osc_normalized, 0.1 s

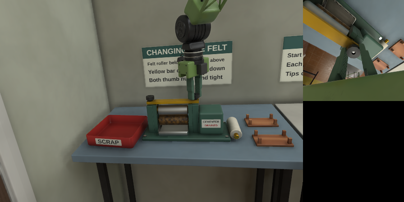R 918 65 140, 0 0 -100, 35 -94 0, 30. Base. Camera 246 452 411, 90 -30 -33, -34 -93 -9

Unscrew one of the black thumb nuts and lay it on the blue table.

[0.000, 0.000, 0.000, 0.000, 0.000, 0.244, 0.64, 0.000, 0.000, 0.000]
